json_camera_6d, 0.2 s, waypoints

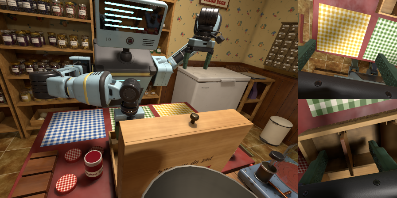R -87 152 601, -11 88 46, 94 -7 34, 75. L 226 -158 691, -11 89 45, -94 6 -34, 110. Base. Camera 468, 11 -89 -45
{"right": {"position": [-0.087, 0.152, 0.601], "rotation": [-0.331, -0.467, 0.820, 0.938, -0.066, 0.341], "gripper": 0.075}, "left": {"position": [0.226, -0.158, 0.691], "rotation": [0.325, 0.459, -0.827, -0.939, 0.056, -0.338], "gripper": 0.110}, "base": [0.000, 0.000, 0.000]}

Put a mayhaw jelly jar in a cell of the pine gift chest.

{"right": {"position": [-0.086, 0.146, 0.598], "rotation": [-0.332, -0.465, 0.821, 0.938, -0.065, 0.342], "gripper": 0.075}, "left": {"position": [0.226, -0.157, 0.691], "rotation": [0.325, 0.459, -0.827, -0.939, 0.056, -0.338], "gripper": 0.110}, "base": [0.000, 0.000, 0.000]}
